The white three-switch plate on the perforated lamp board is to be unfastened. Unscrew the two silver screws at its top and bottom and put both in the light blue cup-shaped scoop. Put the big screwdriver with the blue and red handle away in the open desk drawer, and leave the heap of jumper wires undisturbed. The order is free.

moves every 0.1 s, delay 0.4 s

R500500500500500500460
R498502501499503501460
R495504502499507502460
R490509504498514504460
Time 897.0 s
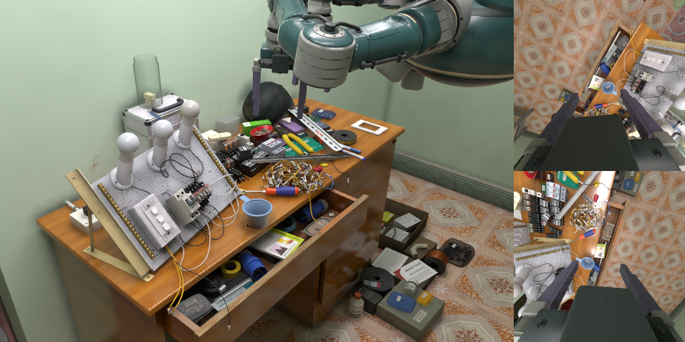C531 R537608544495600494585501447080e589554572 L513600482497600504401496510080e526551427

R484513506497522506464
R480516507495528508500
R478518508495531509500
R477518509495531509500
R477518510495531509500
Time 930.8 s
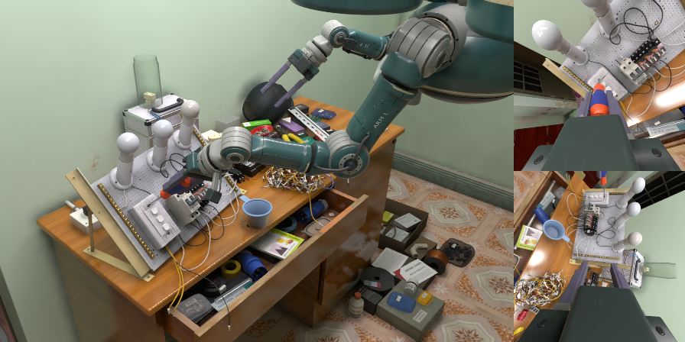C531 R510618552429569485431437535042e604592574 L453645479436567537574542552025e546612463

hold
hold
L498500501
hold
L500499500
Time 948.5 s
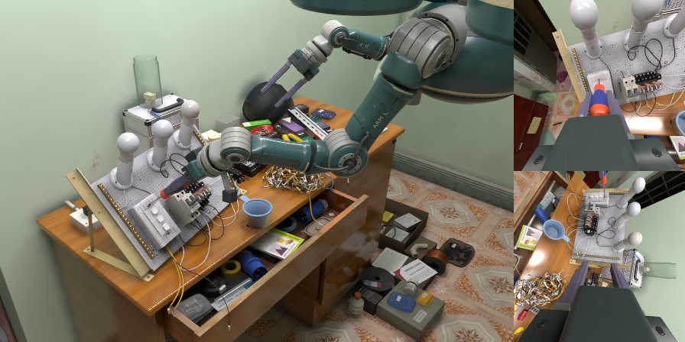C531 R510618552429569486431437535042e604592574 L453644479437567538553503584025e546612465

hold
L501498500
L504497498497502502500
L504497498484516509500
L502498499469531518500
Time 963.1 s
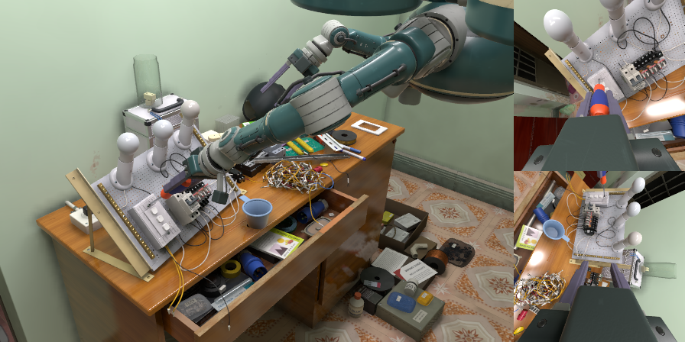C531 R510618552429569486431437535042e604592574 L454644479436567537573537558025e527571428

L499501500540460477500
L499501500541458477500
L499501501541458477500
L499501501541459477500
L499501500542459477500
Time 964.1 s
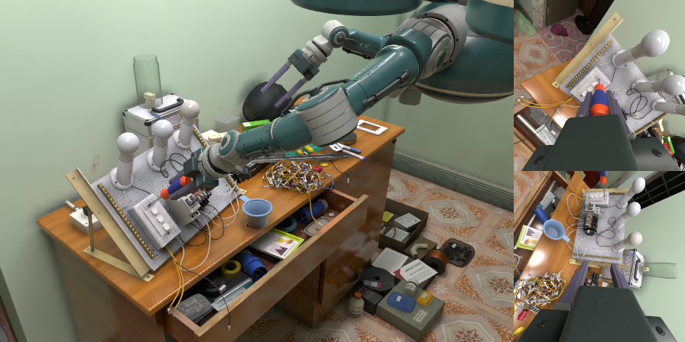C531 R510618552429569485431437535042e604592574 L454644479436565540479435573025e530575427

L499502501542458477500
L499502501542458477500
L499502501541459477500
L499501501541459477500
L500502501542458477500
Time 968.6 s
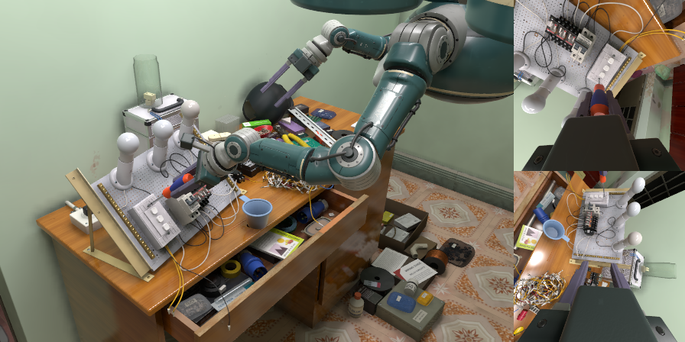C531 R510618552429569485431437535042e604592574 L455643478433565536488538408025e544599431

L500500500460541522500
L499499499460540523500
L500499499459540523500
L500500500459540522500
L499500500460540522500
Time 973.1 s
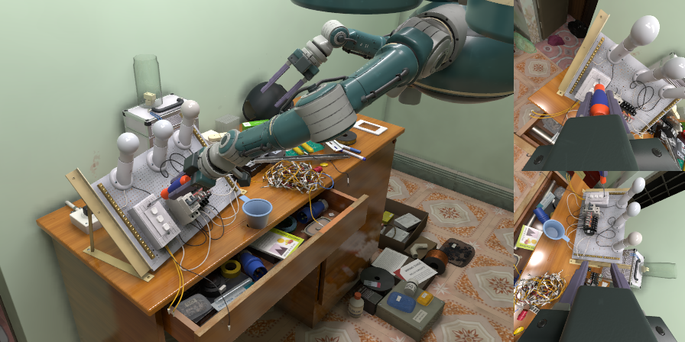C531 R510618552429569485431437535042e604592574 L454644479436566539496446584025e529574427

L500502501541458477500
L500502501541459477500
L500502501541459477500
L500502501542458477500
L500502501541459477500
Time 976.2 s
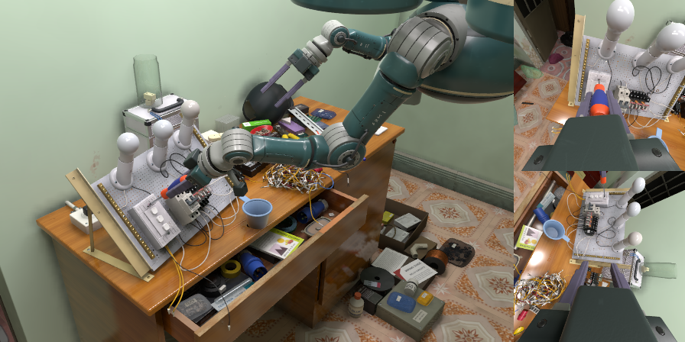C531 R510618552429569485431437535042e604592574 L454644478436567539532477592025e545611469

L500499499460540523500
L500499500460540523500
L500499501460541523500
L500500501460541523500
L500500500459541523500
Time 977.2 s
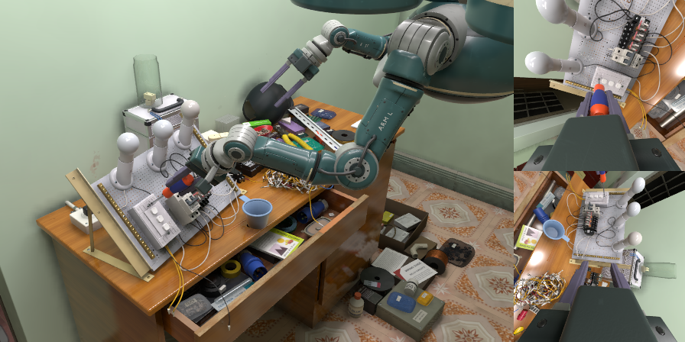C531 R510618552429569485431437535042e604592574 L455643478435567536570571495025e548610447

L500500500460541523500
L500500500459541522500
L501500500459541522500
L500499500459541523500e484468484
L500500499460540523500
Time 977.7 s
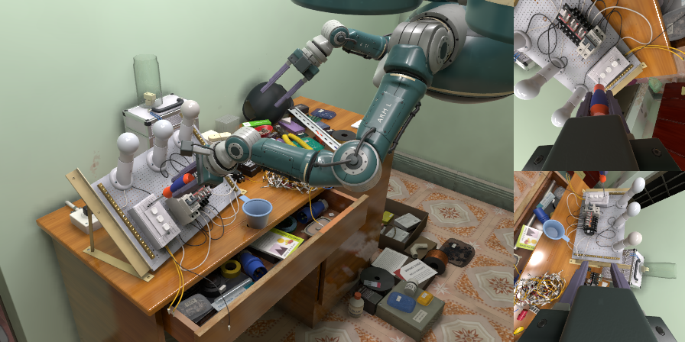C531 R510618552429569485431437535042e604592574 L455643478433565536504551414025e545602433

L500500499460541523500
L500500500460540522500
L500499500459541522500
L500499500460541522500
L499499499460541523500
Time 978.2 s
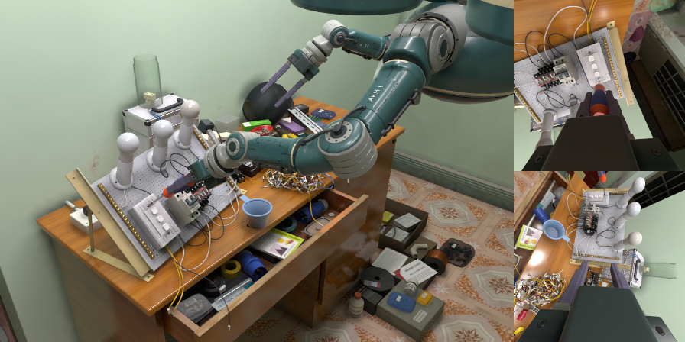C531 R510618552429569485431437535042e604592574 L455643478433564537435473429025e538587425

L499500499459540523500
L500500500460540522500
L500499500460540522500
L500499499459541523500
L500500500459541523500
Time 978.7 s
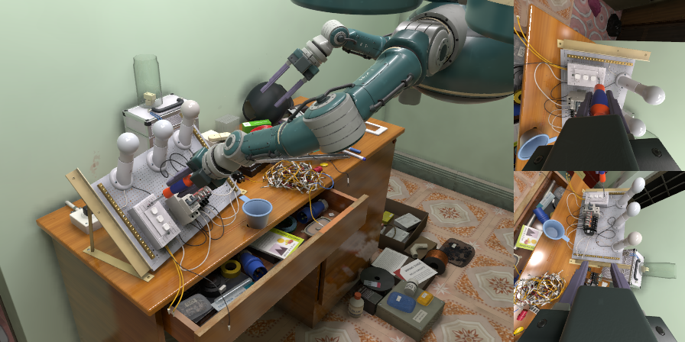C531 R510618552429569486431437535042e604592574 L455643478435564540439424522025e532576424

L500500501459541523500
L500499500459541523500
L500499500459540523500
L500500500459541523500
L499501501468532518500
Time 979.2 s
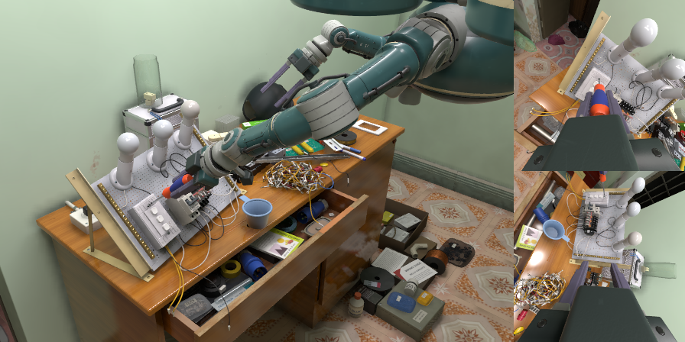C531 R510618552429569486431437535042e604592574 L455643478436566539511457590025e529572426

L498501501484516509500
hold
L499501501499500500500
hold
L500500500500500500500
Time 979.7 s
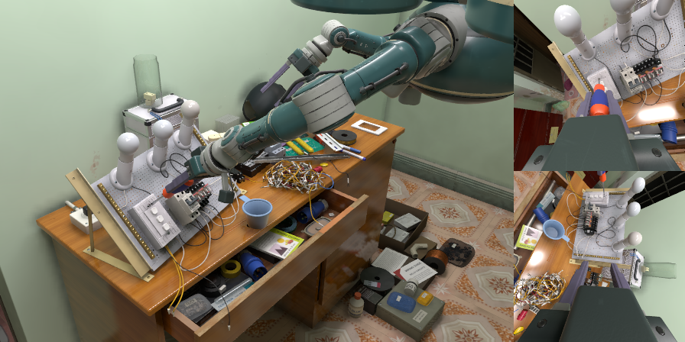C531 R510618552429569486431437535042e604592574 L455643478436567537571533562025e528570427

hold
hold
L499501501
L498502501
L498502502
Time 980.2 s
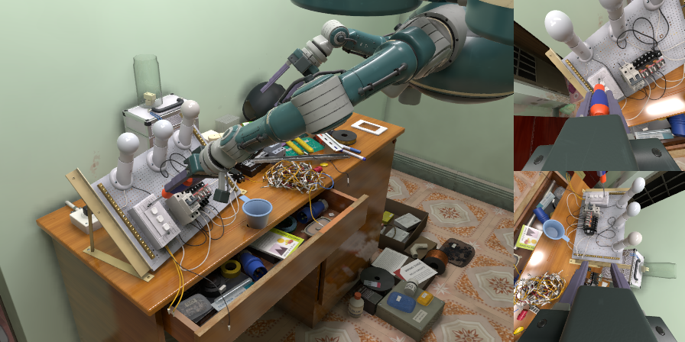C531 R510618552429569486431437535042e604592574 L455643478436567537573537558025e527570427

L498501501
hold
hold
L499501501516484491500
L499501500532468482500
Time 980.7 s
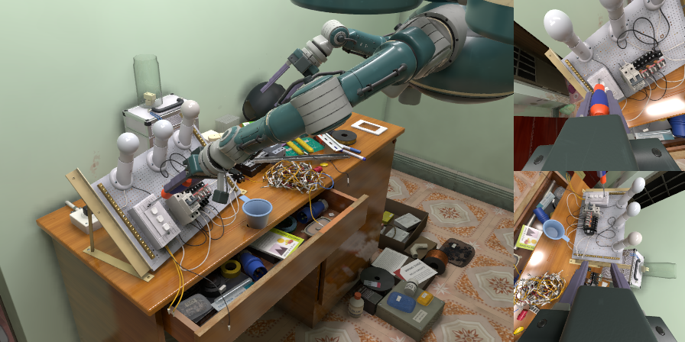C531 R510618552429569486431437535042e604592574 L454644479436567537573537558025e527571428

L499501500540459478500
L499501501541458477500
L499501500541458477500
L499501500542458477500
L499501500541459477500
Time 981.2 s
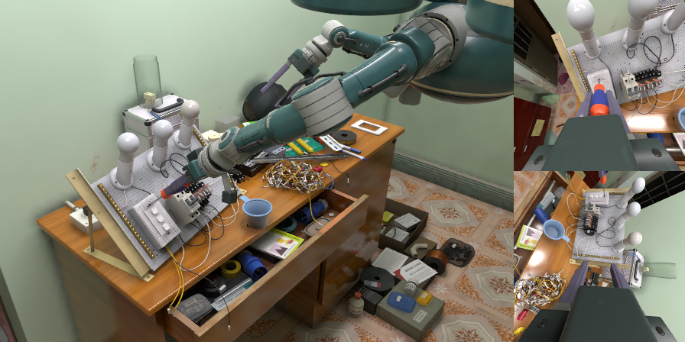C531 R510618552429569485431437535042e604592574 L454644479436567538556506582025e528571428

L499501500542458477500
L499501500541458477500
L499502500541458477500
L499502501541459477500
L499502501541459477500e510518500
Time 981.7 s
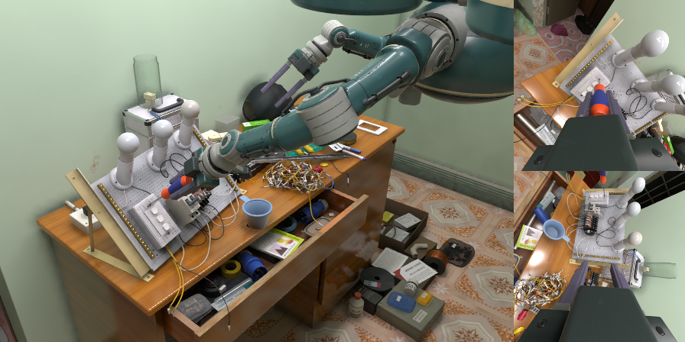C531 R510618552429569485431437535042e604592574 L454644479436566539479435573025e530575426

L499502501542458477500
L500502501542458477500
L500502501541458477500
L499501501541458477500
L499501501541459477500e513527515
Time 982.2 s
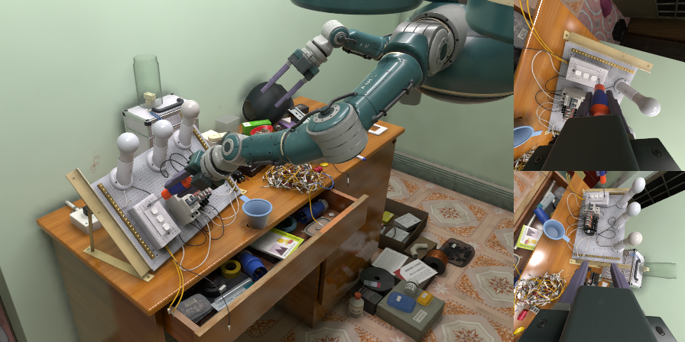C531 R510618552429569485431437535042e604592574 L454644479434564539426435482025e534582425

L499501501541459477500
L499501501541459477500
L500501502541459477500
L500501502542458477500
L499501502542458477500
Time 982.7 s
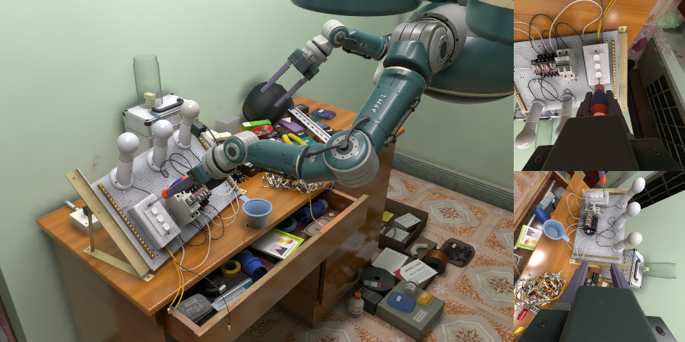C531 R510618552429569486431437535042e604592574 L454644479433565537456506410025e542596429

L499501501542459477500
L498500501541459477500
L498500501541460477500
L498500501541459477500
L498500501541459478500
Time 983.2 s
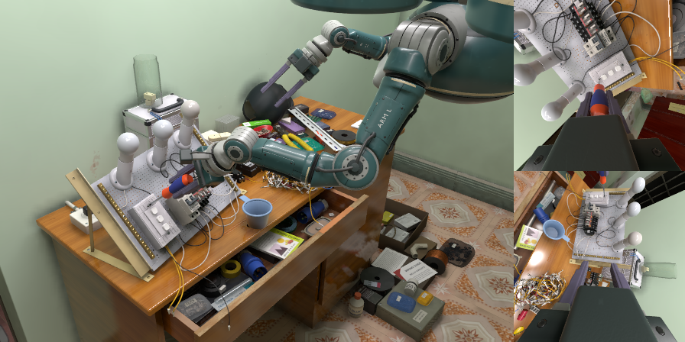C531 R510618552429569486431437535042e604592574 L454644479434566535537570438025e547608442

L498500501541459477500
L498501500541459478500e496500521
L498501500542459477500e497499510
L498501500541459478500
L498501500538462479500
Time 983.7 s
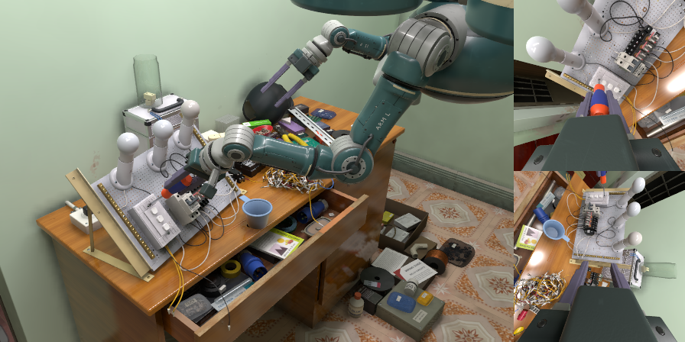C531 R510618552429569486431437535042e604592574 L454644479436568536576555534025e548612457

L498501501524475487500
L498501501510490494500
L498500501502498499500
hold
hold
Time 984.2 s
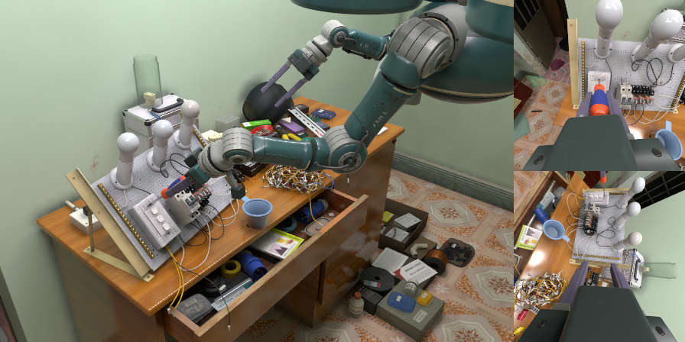C531 R510618552429569486431437535042e604592574 L454644478436567539537482591025e546612467

L501499499
L504497498497503502500
L504496498483517510500
L501498499469531518500
L499499499461539522500
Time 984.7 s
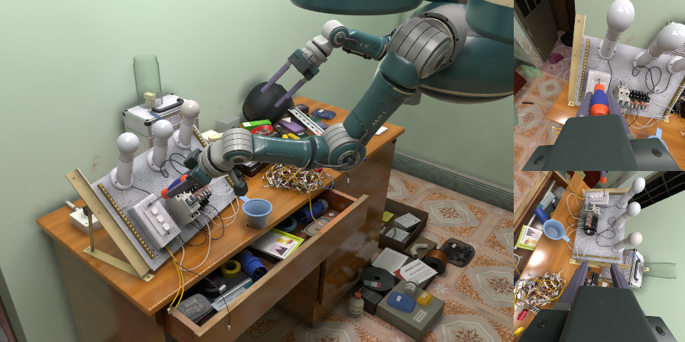C531 R510618552429569485431437535042e604592574 L454644478436567539532477592025e546611469

L500500500460541522500
L501499500459541523500
L501499500460541523500
L500500500459541523500
L499500500459541523500
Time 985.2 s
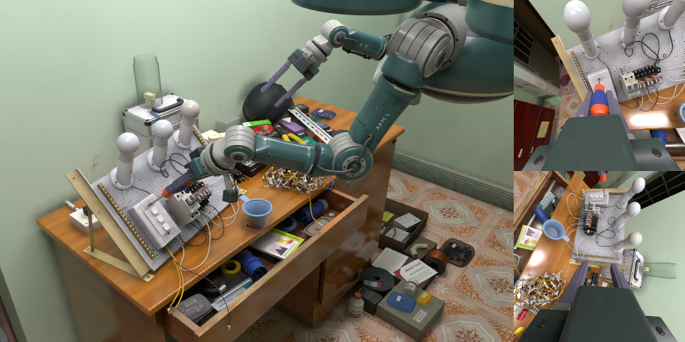C531 R510618552429569485431437535042e604592574 L455643478436567537568527568025e548613461

L500499501460541523500
L501499500460541523500e495483468
L501500500460541523500
L500501500459541523500
L500500500460540522500
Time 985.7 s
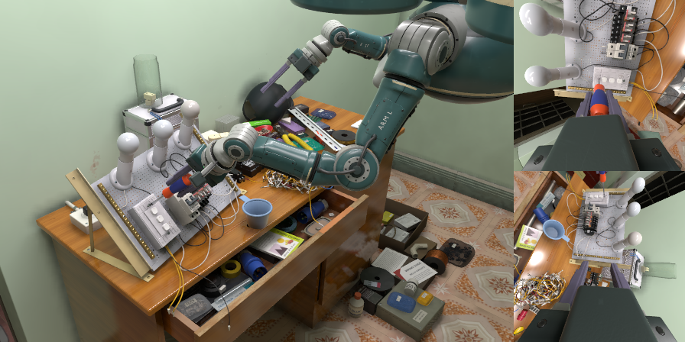C531 R510618552429569485431437535042e604592574 L455643478435567535562574474025e548610445

L500500500460540522500
L500500500460541523500
L500500499460541523500
L500500499460540522500
L500500499459540522500
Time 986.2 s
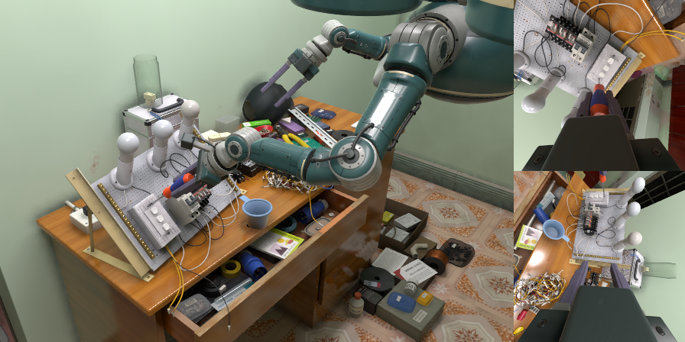C531 R510618552429569485431437535042e604592574 L455643478433565536488538408025e544600431

L500499500459541523500
L500499500460541523500
L500499500460541522500
L500500499459541522500
L500500499459540522500
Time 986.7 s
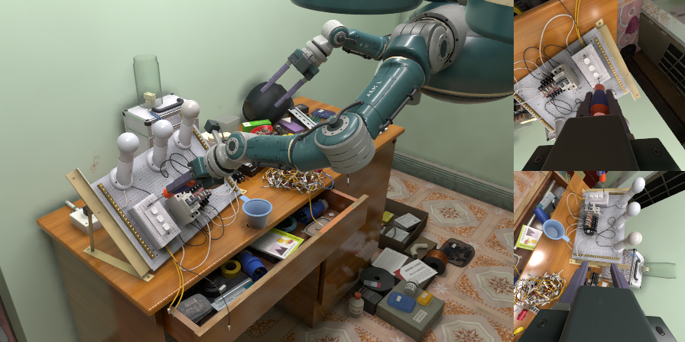C531 R510618552429569486431437535042e604592574 L455643478433564537429458444025e538586424

L500500499459541523500
L500499500460541523500
L499499499459541523500
L499500500459540522500
L500500500459540522500
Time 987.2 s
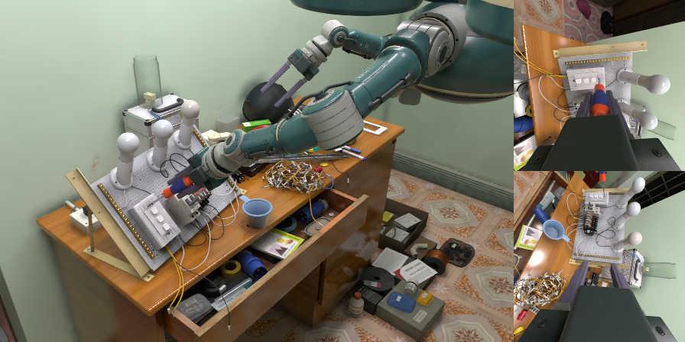C531 R510618552429569486431437535042e604592574 L455643478435565539449424541025e532575424

L500500500460540523500
L500499500460541523500
L500499501459541523500
L500499501461539521500
L499501501475525514500
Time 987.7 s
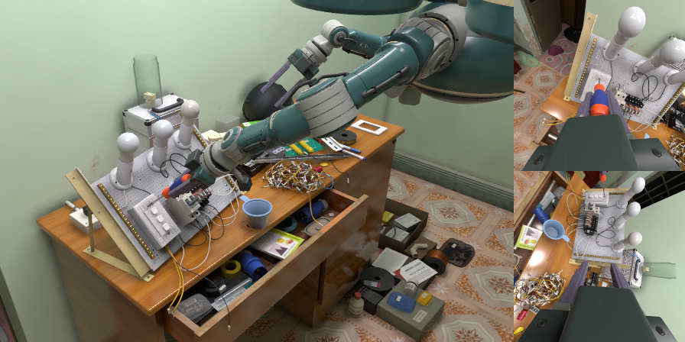C531 R510618552429569486431437535042e604592574 L455643478436567538527473592025e529571426

L498502501
hold
L499500501500500500500
hold
hold
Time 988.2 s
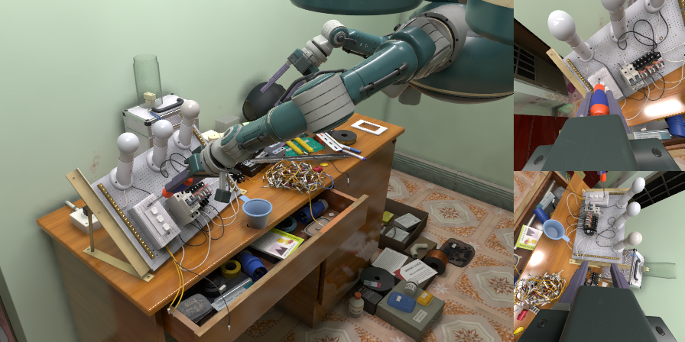C531 R510618552429569486431437535042e604592574 L455643478436567537573537558025e528570427

hold
L500501501
L499502501
L498502501
L498502501
hold
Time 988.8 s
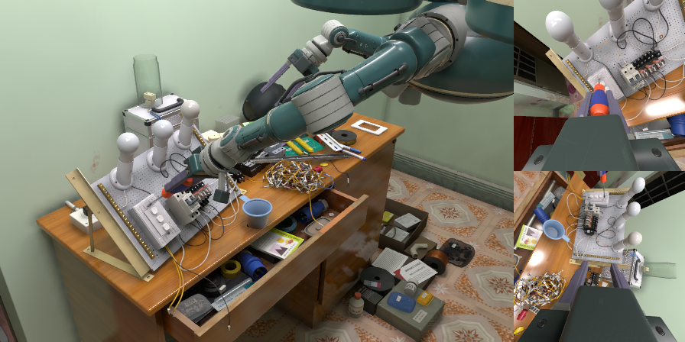C531 R510618552429569486431437535042e604592574 L455643478436567537573537558025e528570427

L499501501
hold
hold
L499501501516484491500
L499501501532468482500
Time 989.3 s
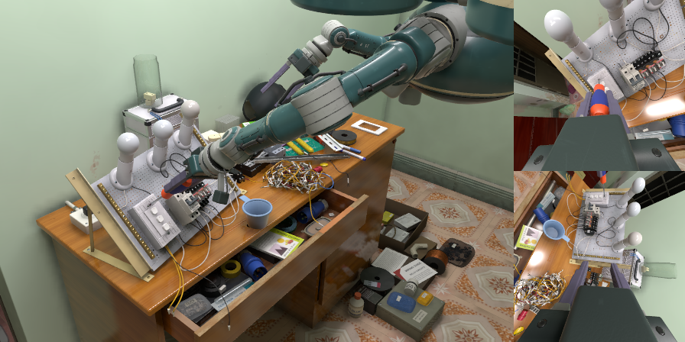C531 R510618552429569485431437535042e604592574 L454644479436567537573537558025e527571428

L499501500541459477500
L499501500542458477500
L499501501542458477500
L499501501541459477500
L499501500541459477500
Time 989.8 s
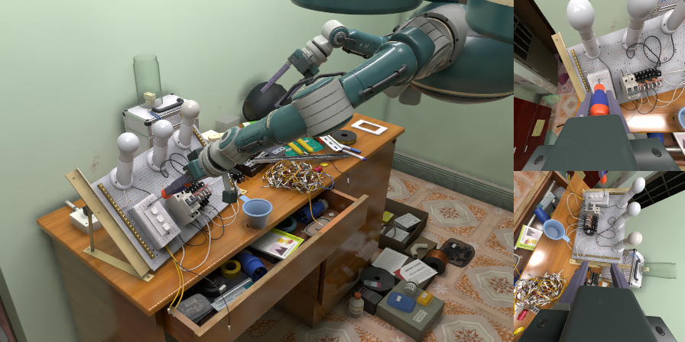C531 R510618552429569485431437535042e604592574 L454644479436567538556507582025e528571427

L499502500542458477500e504508499
L499502501541458477500
L499501501541458476500
L499502501541458476500
L499502500542458477500
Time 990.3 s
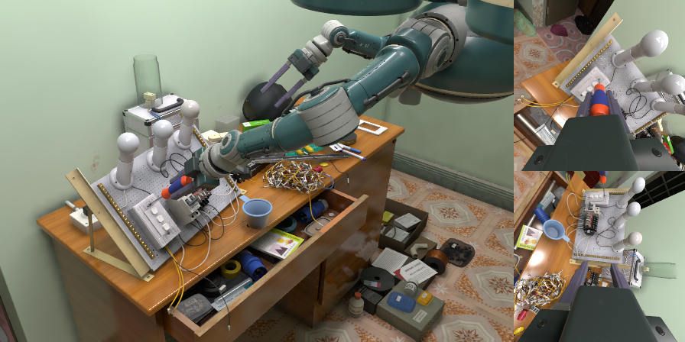C531 R510618552429569485431437535042e604592574 L454644478436565540479435573025e530575426

L500502500541458477500
L500502501541458477500
L500502501541458477500
L500502501542458477500
L499502501541459477500
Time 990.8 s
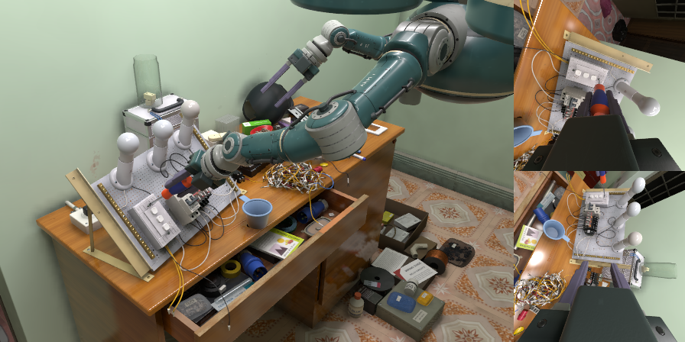C531 R510618552429569485431437535042e604592574 L454644479434564539426435482025e533581425

L499502501542459477500
L500502501541459477500
L499501502541459477500
L499501502541459476500
L499501501542459477500
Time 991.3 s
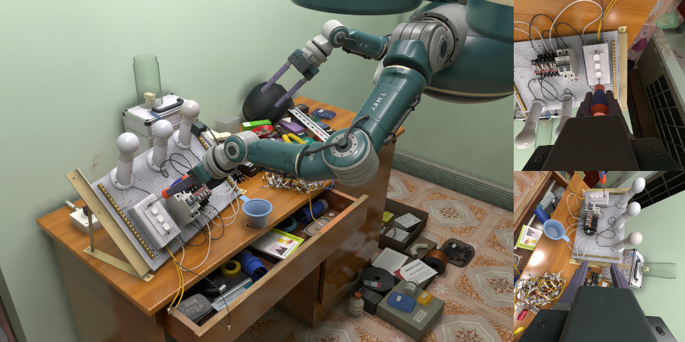C531 R510618552429569486431437535042e604592574 L455644479433565536457506410025e541595428

L499501501542458477500
L499501502542459477500
L499501502541459477500
L498500501542459477500
L498500501542459477500
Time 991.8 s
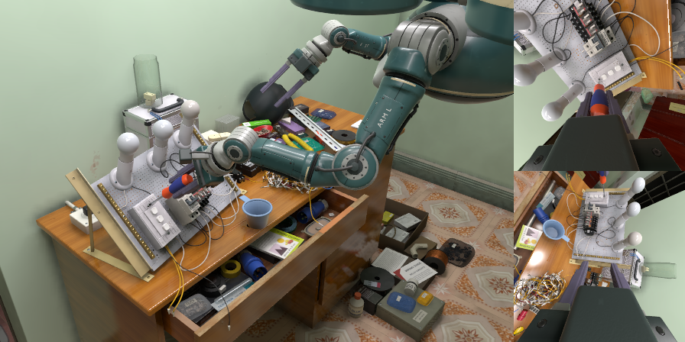C531 R510618552429569486431437535042e604592574 L454644479434566536536569438025e547607441

L498500501542459477500
L498501501542459477500e496500525
L498501501541459477500e497499513
L498501500541459477500e497499510
L498501500539461479500
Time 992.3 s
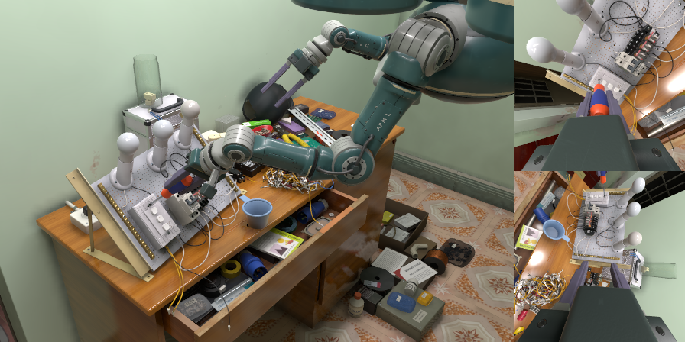C531 R510618552429569486431437535042e604592574 L454643479436567536577555534025e548612456

L498501501525475487500
L498501501510490495500
hold
L498501501500500500500
hold
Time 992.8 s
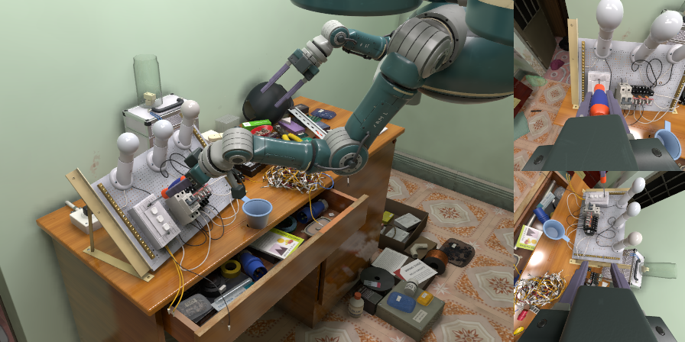C531 R510618552429569486431437535042e604592574 L454644478436567539536482591025e546612466

L500499500
L503498499
L504497498491509505500
L503497498476524514500
L500498499464536521500
L500499500460540522500
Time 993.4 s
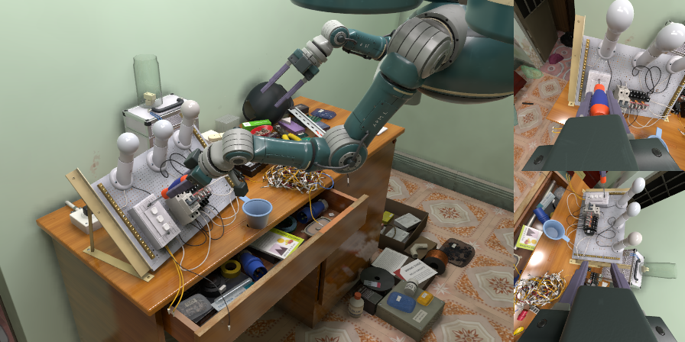C531 R510618552429569486431437535042e604592574 L454644478436566539532477592025e546612467

L500500500459541523500
L500500500460541523500
L501500501460541523500
L500499501460541523500
L500499500460540523500
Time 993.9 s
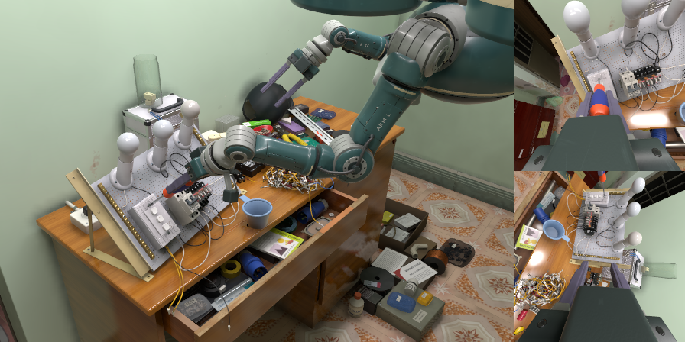C531 R510618552429569485431437535042e604592574 L455643478436567537568527568025e548612458

L500500500459541523500
L501500500459541523500
L500500500460541523500
L500500500459541523500
L500500499460540523500
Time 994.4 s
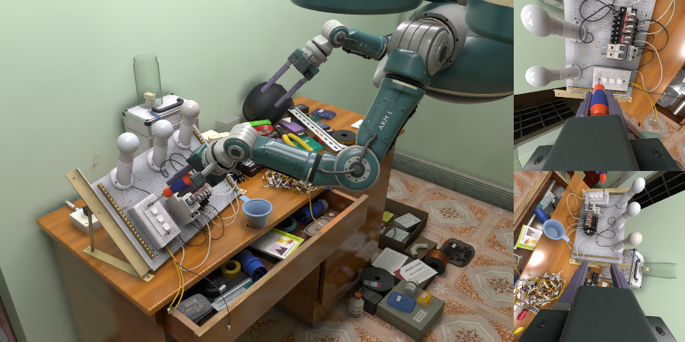C531 R510618552429569485431437535042e604592574 L455643478435567536562574475025e548608443

L501500500460541522500e487471479
L501500500460540522500
L500500499460540523500
L500500500459541523500
L500500499459541522500
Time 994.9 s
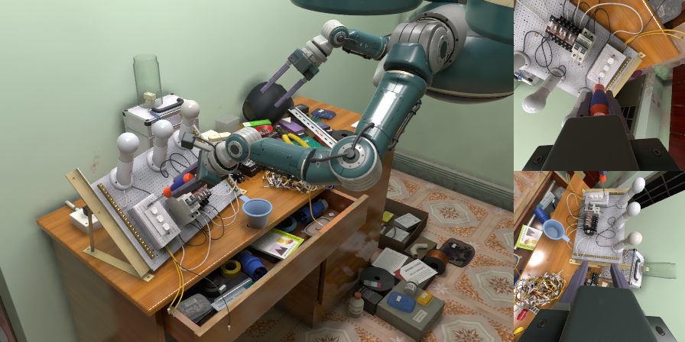C531 R510618552429569485431437535042e604592574 L455643478433565536487538408025e544598430

L499499499460540522500
L500499499460541523500
L500499500460541523500
L500500500460540522500
L499500500459540522500
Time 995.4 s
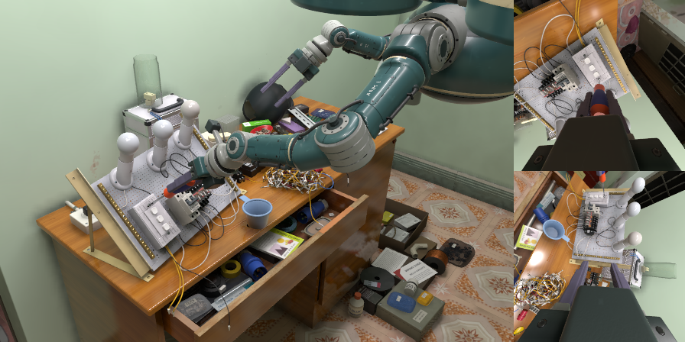C531 R510618552429569486431437535042e604592574 L456643478433564538428459444025e537584424

L499499500459541523500
L500499499459541523500
L500500499459541523500
L500500500459541523500
L500500500459540523500
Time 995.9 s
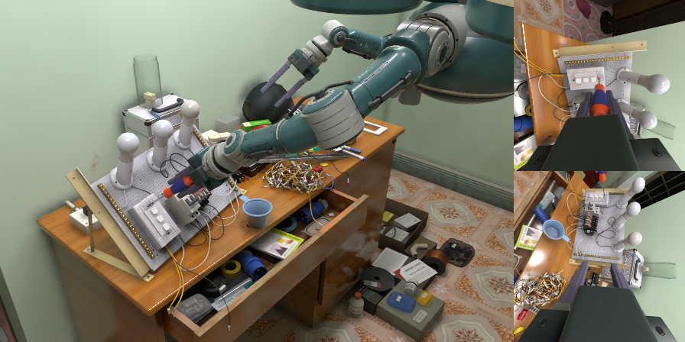C531 R510618552429569486431437535042e604592574 L456643478435565540449424541025e531575424

L500499500459540523500
L500499501459541523500
L500499501459541522500
L499500501468532518500
L498502501484517509500
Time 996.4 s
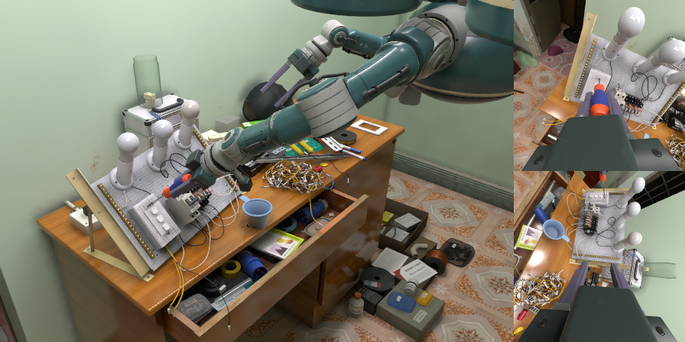C531 R510618552429569486431437535042e604592574 L455643478436566539527473592025e529571426

L498502501495505503500
hold
hold
L500500500
hold
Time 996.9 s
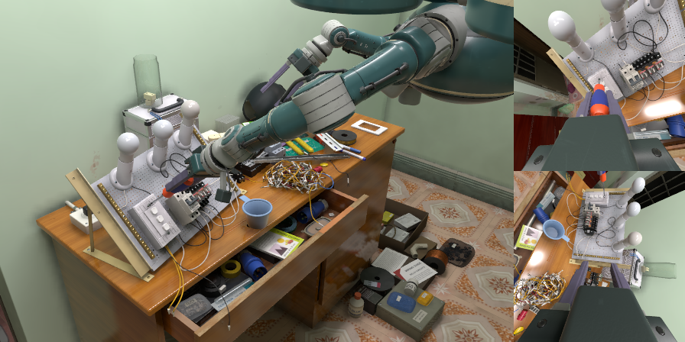C531 R510618552429569486431437535042e604592574 L455643478436567537573537558025e528570427

hold
L499501501
L498502501
L498502501
L498501501
hold
L499501501
